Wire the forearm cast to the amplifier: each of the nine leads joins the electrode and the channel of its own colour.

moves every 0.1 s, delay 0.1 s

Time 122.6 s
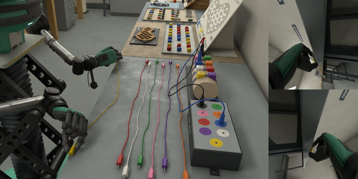C530 R459628390504538407586452484010t515529624i515564625m507544575r490540566l479539560e387588375 L482629542530537588413548509010t515471625i515436625m506457574r490460566l479461560e387590558

R502502501489507502500e499513524 L501501498511491499500
R501502501491506502500e499510519 L501501499509493499500
R501501500494504501500 L501500499506495500500
Re498503507
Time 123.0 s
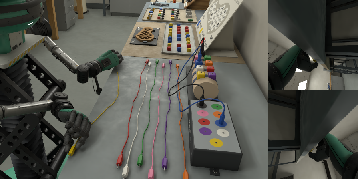C530 R459628390494524403586452483010t515529624i515564625m507544575r490540566l479539560e387594384 L482629542520524595413549506010t515471625i515436625m506457574r490460566l479461560e392595550

hold
R499500500
Rt500503500i500497500 Lt500496500i500503500
Rt500505500i500495500 Lt500493499i500505500
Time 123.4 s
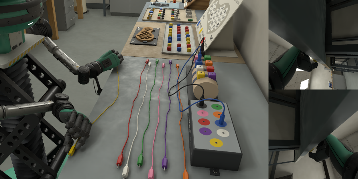C530 R459628390494523403586452483010t515529624i515564625m507544575r490540566l479539560e386594386 L482628542518523596413548505009t515471625i515436625m506457574r490460566l479461560e392595549

Rt500505500i501495500
Rt500505500i501494500 Lt500494500i501505500
Rt500504500i501494500 Li501506500
Rt500502499i500497499 Lt501491497i502511496m500500499r500500499l500500499
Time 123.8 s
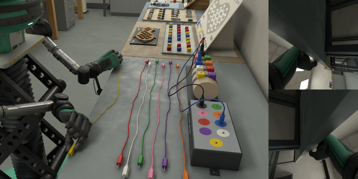C530 R459628390494523403586452483003t515534625i516559626m507544575r490540566l479539560e386594386 L482628542518523596413548505001t515465625i516440626m506457574r490460566l479461560e392595549

Rt501512496i502488495m500500498r500500498l500500498 Lt503480491i504522490m501500497r500500497l500500497
Rt503521491i504480490m500500497r500500497l500500497 Lt504471485i506529484l501500497
Rt504526489i505476489 Lm500500497r500500497
Rm500500497r500500497l501500497 L500501500t505472487i503529485m500500497r500500497l501499497
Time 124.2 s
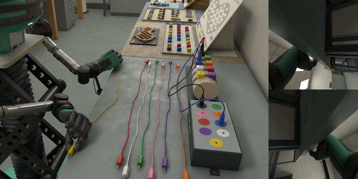C530 R459628390494523403586452483000t514536624i518557625m507544572r491540564l479539558e386594386 L482628542518523596413548505000t513463623i517442625m507457572r490460563l479461557e392595549

Rt505527488i503473487m500500497r500500497 Lt507472487i505528486m500500497
Rt504520492i504480491m500500497l501501498 Lm500500497r500500497
Rt503512496i502488496m500500497r499500497l500500498 Lm500500497r500500497l500500498
Rt504512496m500500497l500500498
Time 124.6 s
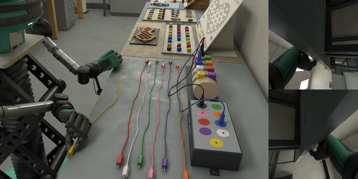C530 R459628390494523403586452483000t514537624i516557625m507544569r491540561l479540555e386594386 L482629542518523596413548505000t513463623i516443625m506457568r491460560l479460554e392595549

R500495501504499500500m500500497r500501497l500500498e494499500 L499495499496501500500m500500497r500499497l500500498
R500486503511498499500i502487495m500500497l500501498e482498500 L499486497489502502500
R502478505517497498500e473498503 L500476494483503503500t507471487m500500497l500499499
R505474505520497498500m500500497r499501498l500501499e472499507 L503470491480504503500
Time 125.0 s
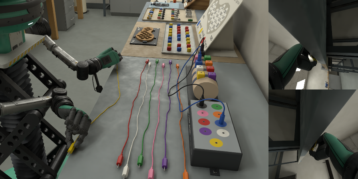C530 R460625391496533406586453480000t516536624i516558625m507544565r491541558l479540552e383594386 L482626541519532593412547502000t513463623i516443625m507456565r491459557l479460552e391594550

R509473503520497498500e479499506 L507466487480504503500m500499498r499499499l500499499
R514472502520497498500t501513496m500501498r499501499l500501499e490498502 L511462484481504503500
R517472502519497498500r500502499e499499499 L513461481481503503500
R518472502519497498500l500501499e504500498 L515461481480503503500
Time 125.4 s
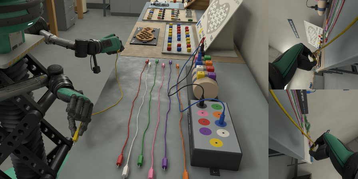C530 R464615393500558418586458470000t515536624i516558625m507545563r490542556l478541551e375593388 L485613535522557579410542494000t514463624i516442625m507456563r490458556l478459551e387593551

R518473501520497498500e507502500 L515463480480504503500
R520474500520497497500e510503502 L516464480480504503500
R524475499520497497500e514504504 L517467477481504503500t508471486r500499499l500499500e528512474
R527477497519497498500e519505506 L520470474480503503500e539510478
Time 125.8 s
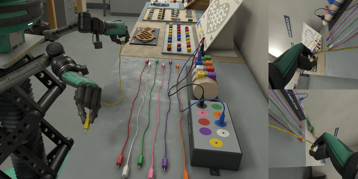C530 R472606394505578437586464463001t515536624i516558625m507545563r490543556l478542551e377594388 L491599526522577560407536487000t514463624i516442625m507455563r490458556l478459551e392597544

R529480496519497498500e523505507 L523473469481503503500e553506485
R530483495519498498500e525505507 L527476464482503503500e563501490
R531485494518498498500 L530480460483504504500e561497484
R532486493517497498500 L531484458483503503500e549495471
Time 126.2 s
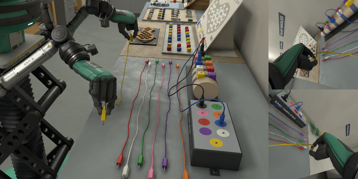C530 R484598393509591460586473458001t515536624i516558625m507545563r490543556l478542551e386596390 L501589512520591537405528483000t517463624i516442625m507455563r490457556l478458551e412600537

R533488492516497498500t503516494i503484494 L531488456483503503500e537494462
R534490491516498498500t503519492i503482492 L531490455483503503500t503472487e535491467
R535490491516498498500t503522491i504479491 L532489456483503502500e540486482
R536491491516498498500t503525490i505476489 L533490457484503502500e543482494
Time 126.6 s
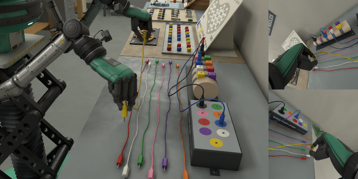C530 R497594390512598482587481455000t515536624i516557625m507545563r490543556l478542551e398597393 L513584494516598515403519482000t518463624i516442625m507455563r490457556l478458551e430597525

R536491491516498498500t503527488i505473487e532493499 L533491457484502502500e542480499
R535492491516498498500t504528487i506472486e530491497 L533492457483502502500e539478500
R534493491515498498500t504528487e529490498 L532494460484502502500e533478502
R535495493514498498500 L530496466485503502500e528479503
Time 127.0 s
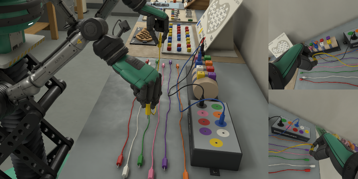C530 R512591388514599504589489455000t515537624i516557625m507545563r490543556l478542551e412594393 L526581476513599493402511482000t518463624i516442625m507455563r490457556l478458551e447589523

R533498496513498498500 L527498474486502502500e521483504
R528500498511498498500 L523501481488502501500e516487506
R519501499508499498500 L517502489491501501500e510491505
R509501499 L508502495e504496504
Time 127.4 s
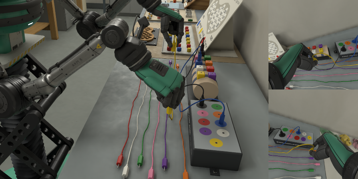C530 R524590387516596521590495456000t515537624i516557625m507545563r490543556l478542551e422590394 L536580465509597476401505484000t518463624i516442625m507455563r490457556l478458551e456582523

R502500500t503521491i504479490 Lt502472487
Rt502513496i502486495m500500499
Rt502512496i502487495
hold
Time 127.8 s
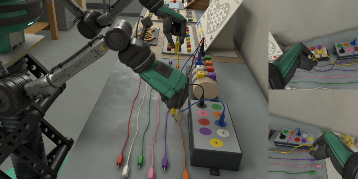C530 R526590387516596523590495456000t515537624i516558625m507545562r490543556l478542551e424589394 L537581464509596474401505484000t517463624i516442625m507455563r490457556l478458551e458580524

hold
L500500501
L500500501
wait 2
R509503496500500501500 L507502498t502472487e505495503
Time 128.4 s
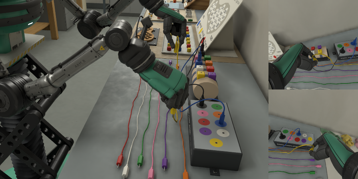C530 R526590387517596523590495456000t515536624i516558625m507545562r490543556l478542551e424589394 L537581464509596474401505483000t517463624i516442625m507455563r490457556l478458551e457581525

R520506492 L514505495e511490505
R530508489 L521508492501500499500e515485505
R535510488501501500500t503516494i503484494m500500501 L525510491e515483504
R535510488t503519493i504481492 L528510494e516480504
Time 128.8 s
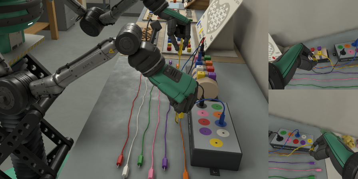C530 R532593384515596523590496456000t515536624i516558625m507545562r490543556l478542551e429586394 L542583462509596474401505484000t516463624i516442625m507455563r490457556l478458551e461577526

R533511489t503522491i504478490 L529510497e515481501
R530511490t503524489i503475488 L529510499e511485496
R528511491t504527488i501473486 L527511500
R523512492t506528487i503472485 L522512500
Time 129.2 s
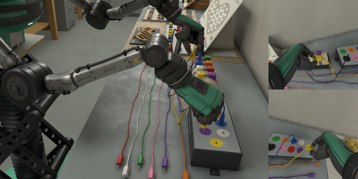C530 R546597380515596524589497455000t514537623i519557625m507545563r490543556l478542551e438579393 L554587461510596475401505484000t516463624i516442625m507455563r490457556l478458551e467570526

R516513494t507527487e509489496 L516512500
R508508497t508528487e503495495 L509508500t501472487i506529485
hold
Rt507521492i504479491
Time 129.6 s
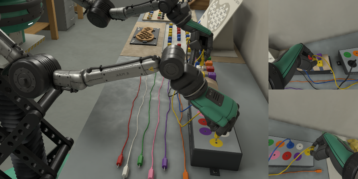C530 R553602377515596524589497455000t514537623i516557625m507545563r490543556l478542551e442574392 L561592461509596475401505484000t516463624i516442625m507455563r490457556l478458551e468567523

Rt505513496i502487495m500500499
Rt504512496i502488496
Rt502513496
R500500500m499500500 Lt507473487
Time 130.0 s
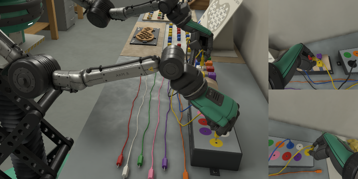C530 R553602377516596524589496455001t517536624i516557625m507545562r490543556l478542551e442574392 L561592461510596475402506484000t512462623i516442625m507455563r490457556l478458551e468568523

hold
L499499500
hold
Rt500513495i502487495 Lt508472488
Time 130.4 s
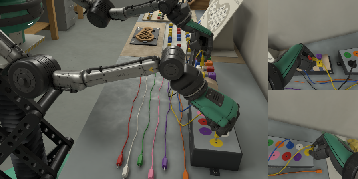C530 R553602377516596524589496455001t517536624i516558625m506545562r490543556l478542551e442574392 L561592461510596475402506484000t512462623i516442625m507455563r490457556l478458551e468568523

hold
hold
R501503502499499500500 L501502496499500501500
R503506504498499500500 L501506492498500502500
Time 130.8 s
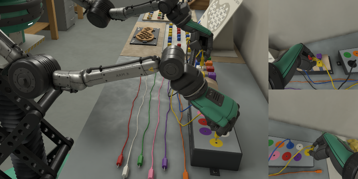C530 R553602377516596524589496455001t516536624i516558625m506545562r490543556l478542551e442574392 L561592461510596475402506484000t512463624i516443625m507455563r490457556l478458551e468568523

R503507503498500500500 L501507493t509472487i506528486
R501507501 L500508497
R499508500 L500508500
R499508501 L499508500
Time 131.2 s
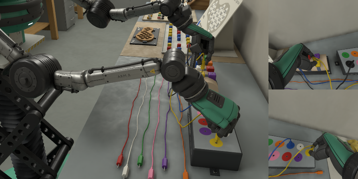C530 R554604378516596522589496456001t516536624i516558625m506545562r490543556l478542551e442574393 L561594459508596473401504484000t514463624i516442625m507455563r490457556l478458551e468568521

R500506500
Rt501516494i503484494m500500501 L501507500
Rt501519493i504481492
Rt501522492i504478491 Lt503472487
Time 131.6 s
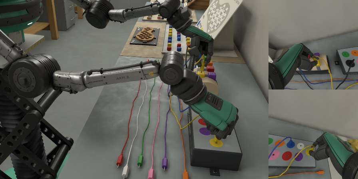C530 R554606378516596522589495455000t517536624i516558625m506545562r490543556l478542551e442575393 L561596459509596473401504484000t517463624i516442625m507455563r490457556l478458551e468568521

Rt501524490i503475488
Rt503526488i502472486
Rt505527488i504471485
Rt506528487i505470484 L500504500t502471486i506530485r500499500
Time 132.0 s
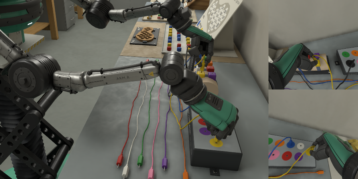C530 R554606378516596522589495455000t514537623i517558625m506545563r490543556l478542551e442575393 L561596459509596473401504484000t518463624i516442625m507455563r490457556l478458551e468568521

R500507499t507534482i508465479 L500507500t503465481i508535479
R499511499t507535481i508464478 L500512500t503464481i508536479
R499515499 L500515501t503464480
R499516499 L499516501i508536478
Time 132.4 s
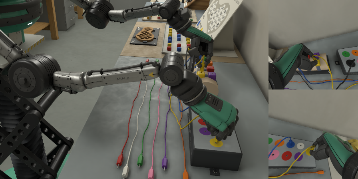C530 R554607378516596522589495455000t515538623i516558625m506545563r490543556l478542551e442575393 L561597459509596473401504484000t517462624i516442625m507455563r490457556l478458551e468568521

R499519499 L500519501t503465481
R499521499 L501521501501499502500
R500521499 L501520500
hold
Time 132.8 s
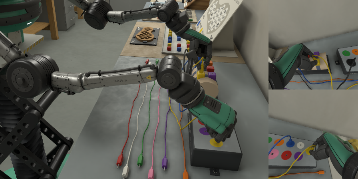C530 R554607378518596522589493456000t516538623i516558625m506545563r490543556l478542551e441575393 L561598459510596472402506484000t517462623i516442625m507455563r490457556l478458551e467569521

hold
R500508499 L501508500
R500501500t501527487i505472486 L500501500t502472487i506529486
R501500500500500502500t500509497i502489497 L500500500t501490497i502511497
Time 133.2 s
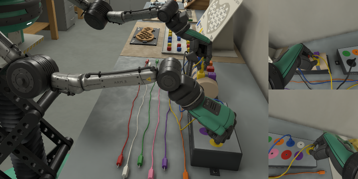C530 R553608378518596522589494456000t518538623i516558625m506545563r490543556l478542551e441576393 L561598459510596472402505483000t518462623i516442625m507455563r490457556l478458551e467569521

Rt500499500i500501500 Lt501500500i500499500
Lt500501500i500499500
Rt500499500i499502500 L500501500t500501499i500499499
Rt500498500i499501500 Lt500502499i500499499
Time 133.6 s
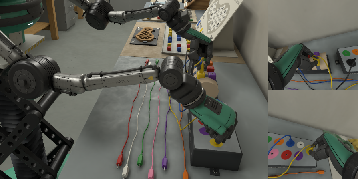C530 R554608378516596522589495456002t518536624i516559626m506545563r490543556l478542551e441576393 L561598459508596473402504483001t518464624i516440626m507455563r490457556l478458551e467569521

Rt500497499i499503499 Lt500504499i500497499
Rt501497499
Rt500497500m500500501r500499501l500500501 Lt499503500m500500501r500501501l500500501
Rt499497501i500501500m500498504r500498504l500498504 Lt499502501m500500504r500502504l501502503
